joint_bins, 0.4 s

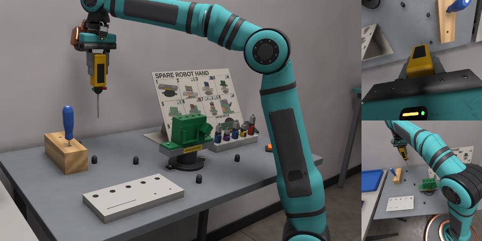R joints -38 14 69 0 96 34, 643 448 282, 0 -1 -100, -7 100 -1, 42. Camera -465 864 474, 79 -54 -29, -55 -83 7

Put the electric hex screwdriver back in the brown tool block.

109 147 107 128 129 147 74
